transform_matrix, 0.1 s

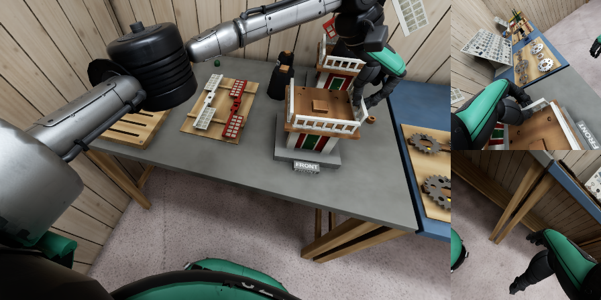R 115 -449 669, 1 1 -100, 100 0 1, 96, tips 15 -12 123, 21 106 124, 4 106 125, -13 107 122, -28 104 102. L 542 -162 1007, -3 -3 -100, -17 99 -2, 4, tips 14 -36 125, 24 -55 126, 6 -56 126, -10 -43 56, -22 -42 51. Base. Head 17 49. Camera 115 23 1315, 55 19 -81, 29 -96 -3
right matrix: -0.003 1.000 0.008 0.115 1.000 0.003 0.010 -0.449 0.010 0.008 -1.000 0.669; gripper: 0.096; thumb: 0.015 -0.012 0.123; index: 0.021 0.106 0.124; middle: 0.004 0.106 0.125; ring: -0.013 0.107 0.122; little: -0.028 0.104 0.102
left matrix: -0.985 -0.170 -0.029 0.542 -0.169 0.985 -0.025 -0.162 0.033 -0.020 -0.999 1.007; gripper: 0.004; thumb: 0.014 -0.036 0.125; index: 0.024 -0.055 0.126; middle: 0.006 -0.056 0.126; ring: -0.010 -0.043 0.056; little: -0.022 -0.042 0.051
base: 0.000 0.000 0.000
head: 0.300 0.852

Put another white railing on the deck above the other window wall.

left matrix: -0.985 -0.170 -0.029 0.542 -0.170 0.985 -0.025 -0.163 0.033 -0.020 -0.999 1.004; gripper: 0.000; thumb: 0.016 -0.045 0.122; index: 0.023 -0.050 0.125; middle: 0.006 -0.052 0.124; little: -0.021 -0.042 0.051
head: 0.298 0.850
